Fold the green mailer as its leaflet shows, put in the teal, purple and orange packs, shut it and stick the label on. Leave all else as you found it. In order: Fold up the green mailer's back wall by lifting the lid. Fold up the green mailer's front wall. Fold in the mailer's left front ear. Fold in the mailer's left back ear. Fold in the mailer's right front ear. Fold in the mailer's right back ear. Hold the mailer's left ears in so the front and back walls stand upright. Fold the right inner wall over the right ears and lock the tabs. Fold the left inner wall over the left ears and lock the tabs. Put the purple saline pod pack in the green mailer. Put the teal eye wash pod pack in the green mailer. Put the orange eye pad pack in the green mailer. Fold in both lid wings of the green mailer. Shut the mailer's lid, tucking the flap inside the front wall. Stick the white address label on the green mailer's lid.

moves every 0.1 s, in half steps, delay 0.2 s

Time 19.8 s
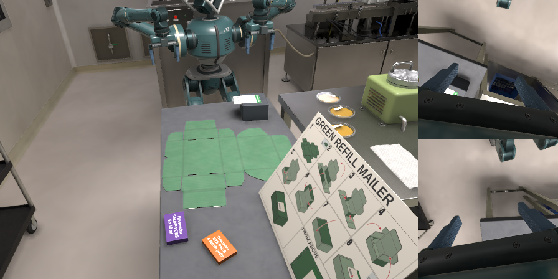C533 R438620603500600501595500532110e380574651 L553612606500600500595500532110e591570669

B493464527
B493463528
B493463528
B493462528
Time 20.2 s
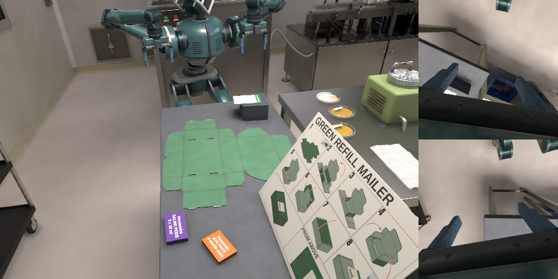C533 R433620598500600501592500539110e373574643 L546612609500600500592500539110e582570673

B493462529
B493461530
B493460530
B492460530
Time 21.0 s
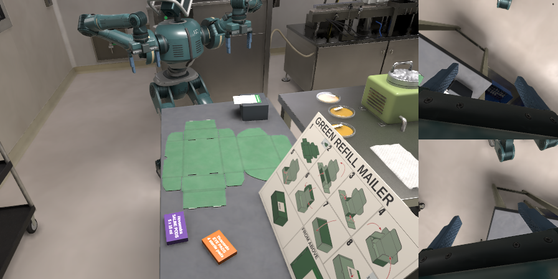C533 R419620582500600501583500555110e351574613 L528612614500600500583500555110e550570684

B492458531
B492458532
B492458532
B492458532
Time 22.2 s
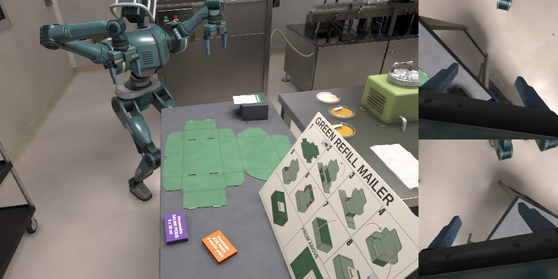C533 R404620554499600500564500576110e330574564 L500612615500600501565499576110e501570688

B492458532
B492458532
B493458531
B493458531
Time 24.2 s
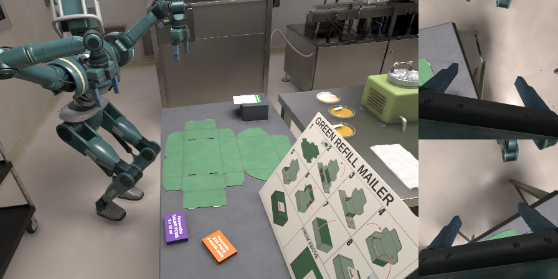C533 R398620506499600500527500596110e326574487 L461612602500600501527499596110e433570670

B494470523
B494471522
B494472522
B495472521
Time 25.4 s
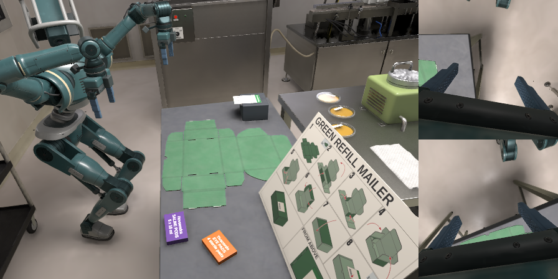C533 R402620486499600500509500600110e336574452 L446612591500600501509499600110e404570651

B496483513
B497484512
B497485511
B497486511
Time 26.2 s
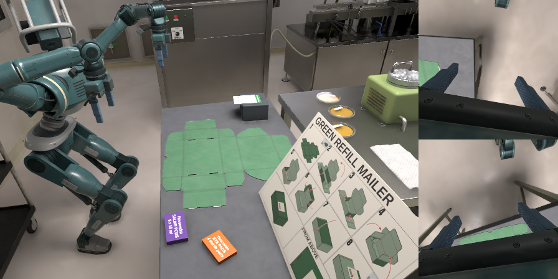C533 R405620478499600500502500600110e341574440 L441612587500600501502499600110e395570644

B498493505
B499494505
B499495504
hold
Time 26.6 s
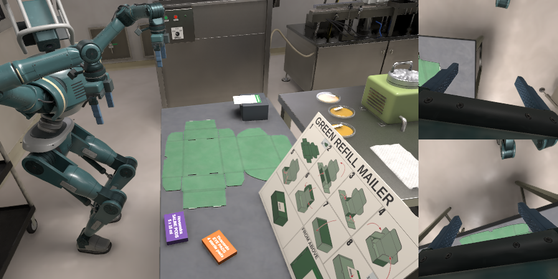C533 R405620477499600500500500600110e342574438 L440612585500600501501499600110e394570642

B500498501
hold
hold
hold
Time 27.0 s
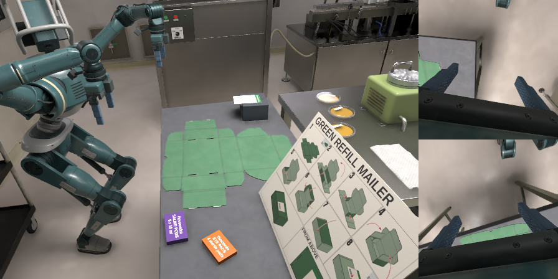C533 R406620476499600500500500600110e342574436 L439612585500600501500499600110e393570641

hold
E509499
E532497
E565493
E597489
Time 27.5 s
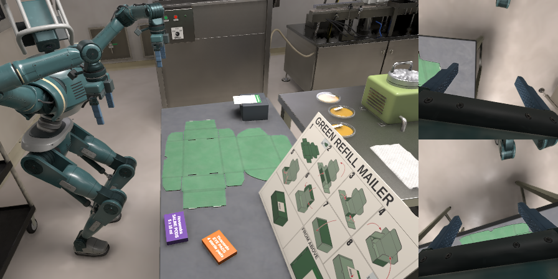C533 R406620476499600500500500600110e342574436 L440612585500600501500499600110e393570641

E618486
E623485
E608487
E578490
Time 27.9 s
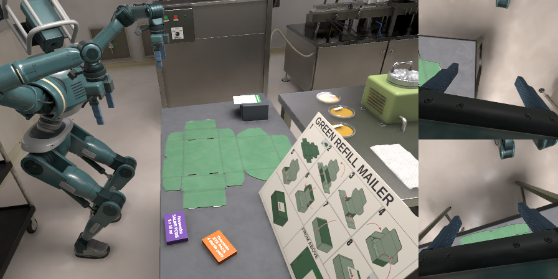C533 R406620476499600500500500600110e342574436 L440612585500600501500499600110e393570641

hold
hold
hold
hold
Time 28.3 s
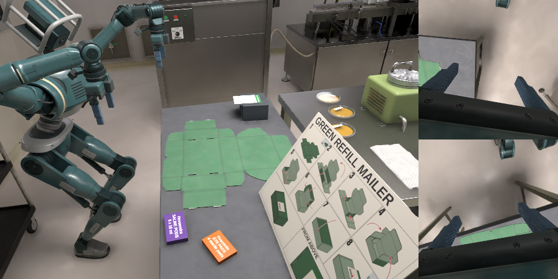C533 R406620476499600500500500600110e342574436 L440612585500600501500499600110e393570641

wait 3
B500499500
B501497500
B502494501
B503491501
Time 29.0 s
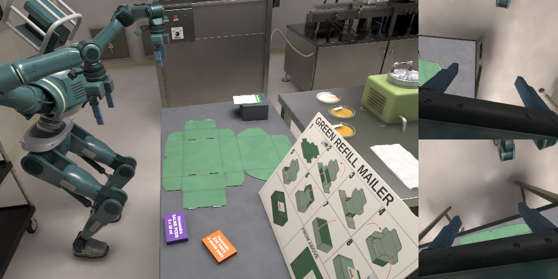C533 R406620476499600500500500600110e343574436 L440612585500600501500499600110e393570641

B504487501
B504484501
B505481502
B506479502
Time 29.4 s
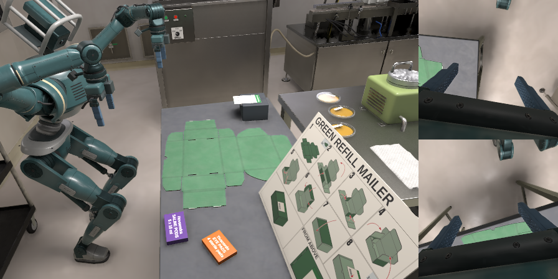C533 R407620472499600500499500600110e344574431 L441612581500600500500500600110e394570636

B508476503
B508474503
B509471503
B509469503
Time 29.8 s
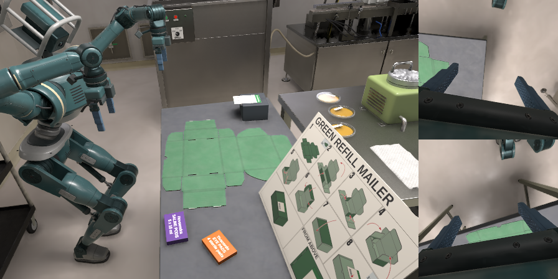C533 R411620463499600500499500600110e348574421 L443612572500600500499500600110e396570626

B510467503
B510465503
B511463504
B511462504
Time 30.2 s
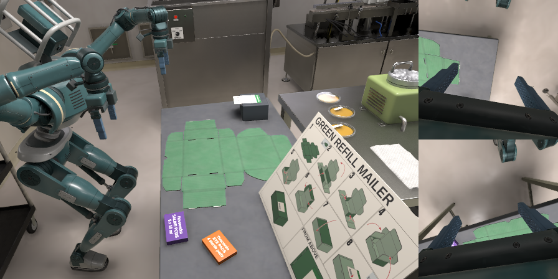C533 R415620452499600500498500600110e352574411 L447612561500600501498499600110e399570617

B511461504
B511461504
B512460504
B512460504
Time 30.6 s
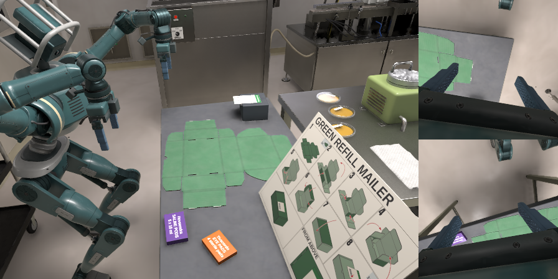C533 R421620437499600500497500600110e358574395 L451612547500600501497499600110e403570602

B512460504
B512460504
B512460504
B511461504
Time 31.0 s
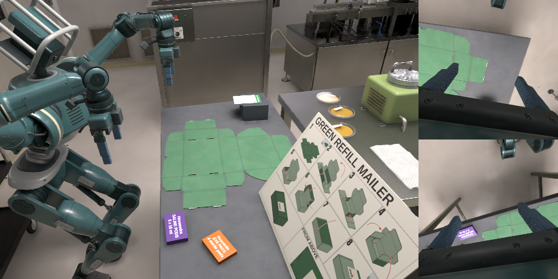C533 R428620419499600500495500600110e367574374 L457612529500600501496499600110e408570581

B511463503
B511464503
B510466503
B510467504
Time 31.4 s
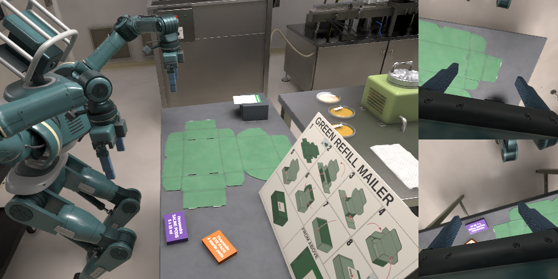C533 R433620405499600500494500600110e372574362 L461612516500600501495499600110e412570570

B509469503
B508471503
B508474503
B507477503
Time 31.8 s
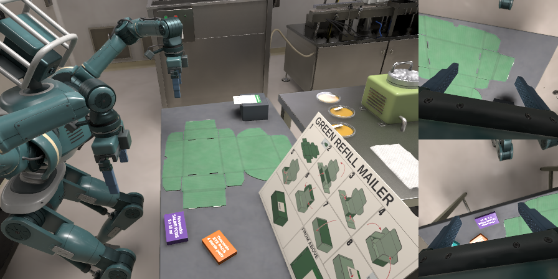C533 R439620392499600500494500600110e378574349 L466612503500600501494499600110e416570556

B506479502
B505482501
B505485501
B504488501
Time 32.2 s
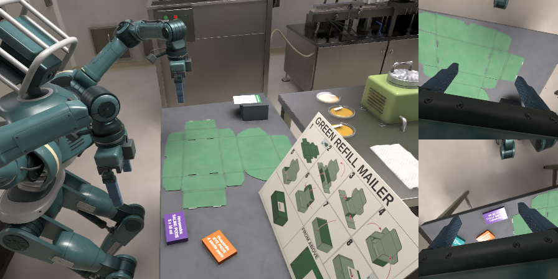C533 R444620382499600500493500600110e384574337 L470612493500600501493499600110e419570545

B502491501
B501494501
hold
hold
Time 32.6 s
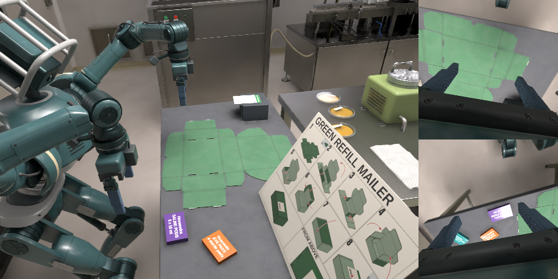C533 R446620378499600500492500600110e385574334 L471612489500600501493499600110e421570542

hold
hold
hold
hold
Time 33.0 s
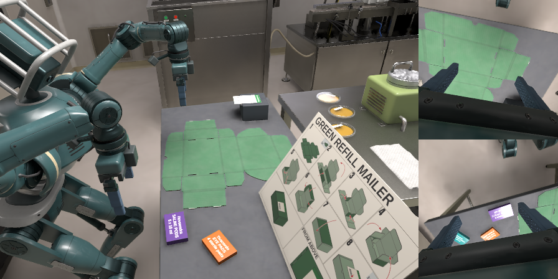C533 R446620378499600500492500600110e386574333 L471612489500600501493499600110e421570541

R500500498
R501500494502502500500
R502502487504506497500
R503502481503510495500e486512490
R502504475505512495500e481516487
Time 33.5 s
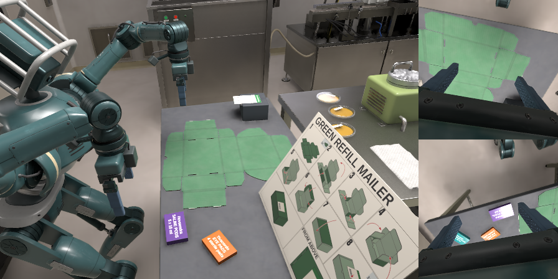C533 R446620377500600501493499600110e385575333 L471612489500600501493499600110e421570541

R503506471507514495500e479524484
R504510467509516494500e478534480
R506512464511518494500e478540480
R508516464513518494500e480546477
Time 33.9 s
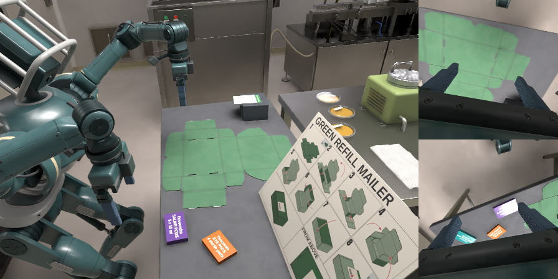C533 R446621371504600505503495600110e382579330 L471612489500600500493499600110e421570541

R508522464513518494500e482552477
R511528470513518496500e486556478
R514534475515516495500e494564481
R517536483518514497500
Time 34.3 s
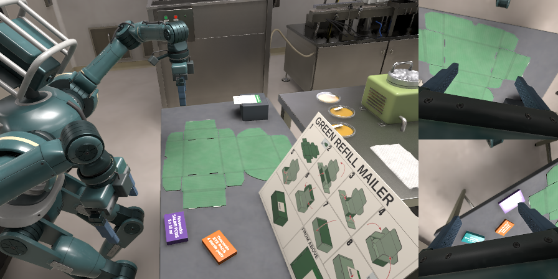C533 R448626362510598515517483597110e377592324 L471612488500600501493499600110e421570541

R523540494518512497500e510572486
R527542505516510497500e521572490
R534542518514506497500e532568496
R538540532514502497500e543566500
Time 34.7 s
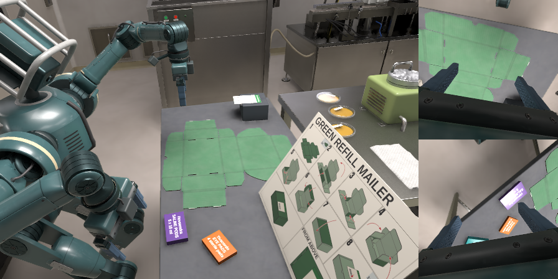C533 R453635361515595526526471592110e378607321 L471612489500600500493499600110e421570541

R542538543512498498500e552560507 Le500500500
R545532555508496499500e563550513
R549522566506492497500e573536519
R548518575501490496500e573526523
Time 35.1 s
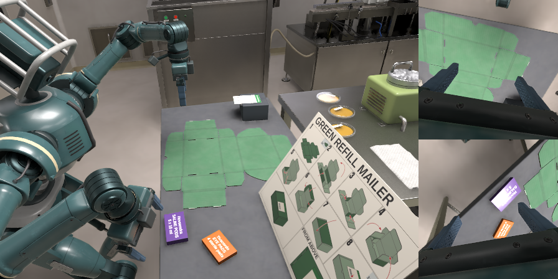C533 R460642367516593534526463589110e386618321 L471612488500600501493499600110e421570541

R547510577497488494500e574516527
R543502580495488493500e575504531
R539496578490486492500e576492537
R536492577486486490500e570480536
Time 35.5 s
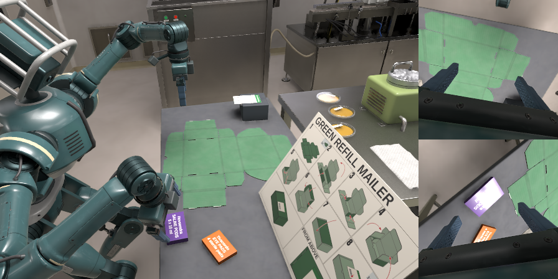C533 R470645383515592535518463591110e402624326 L471612489500600501493499600110e421570541

R532488574486488490500e564474537
R528486566484490489500e558468538
R525484558481490487500e552464537
R524482553481490487500e545460536 Le500500500
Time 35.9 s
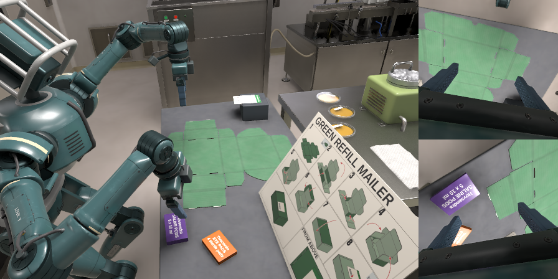C533 R478644399518594528507471595110e417620334 L471612489500600501493499600110e421570541

R520482545483492487500e537458536
R517482538483494487500e530460533
R514482530484494489500e523462528
R513484524486496490500e519466525
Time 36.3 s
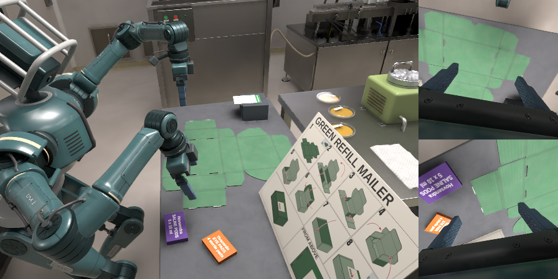C533 R483639411527595514498486599110e428610344 L471612489500600501493499600110e421570541

R509488519488498492500e514470522
R507490515490498492500e509478515
R506492509e506486511
R503496506497498496500e503494506
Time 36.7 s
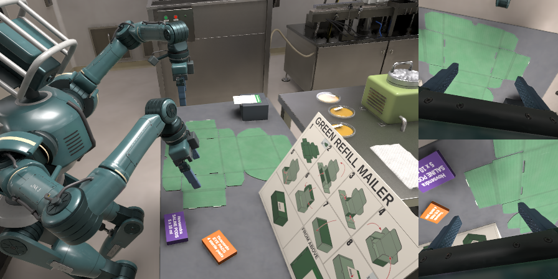C533 R485637415532595507495495600110e431605348 L471612489500600501493499600110e421570541

Re500496502
hold
hold
R500504498500500500481 L501504504500500500481
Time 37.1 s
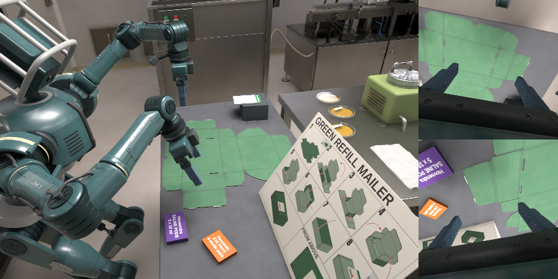C533 R486636416534594505494497600110e432603349 L471612489500600501493499600110e421570541

R502518498 L509530527498500502500
R502534498 L516560554
R502542500 L521576569499502504500
R502544500500500502500 L521576569499502504500
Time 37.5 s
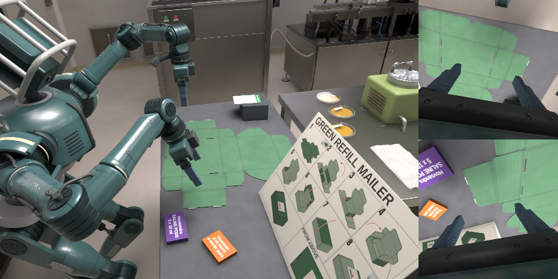C533 R486638416534594505494497600094e432603349 L473616492499600500493500600096e421572543

R502544498 L520574567497500505500e497538541
R502544498 L520574567e495536538
R502542498 L520574567498502502500e496538533
R502544498 L520576567499502504500e499540529
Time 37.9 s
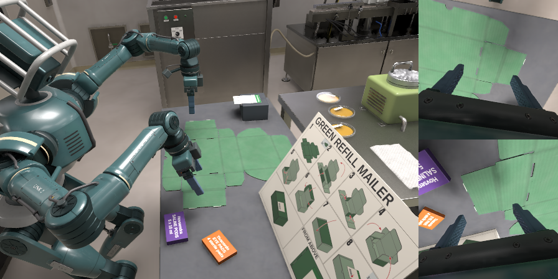C533 R486648415534594505494497600091e432607348 L477632507496600498493501600091e421581553

R502540498 L520576565499500504500e500540524
R500536500 L519578562498500502500e502538520
R500532500500502500500 L515578548498500502500
R500528500 L510570531
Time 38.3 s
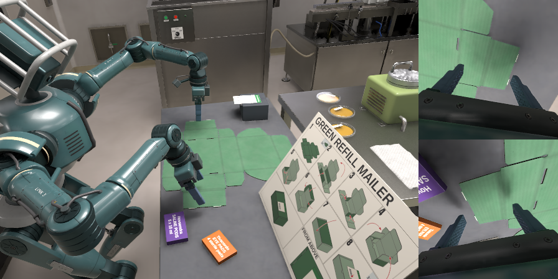C533 R486657415534594505494497600091e431611347 L481648521493600497494503600091e420589559

R500516500 L504542513
L503514506500500500500
L500500500
hold
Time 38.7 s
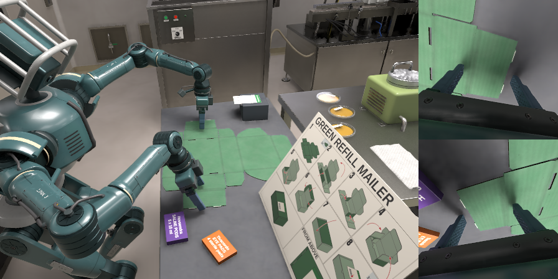C533 R487661415534594505495497600091e431613347 L483660527492600496494503600091e421596562

R500502500 L500502500
R500512500 L500510502
R500522500 L500522502
R502524500 L500526500
R502526500 L500522500
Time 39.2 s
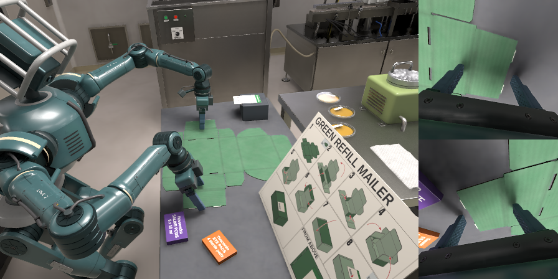C533 R486663415534594505495497600091e431614347 L483662527491600496494503600091e421597562

R501528504 L499524496
R501528508501500504486 L501524492498500502485
hold
hold
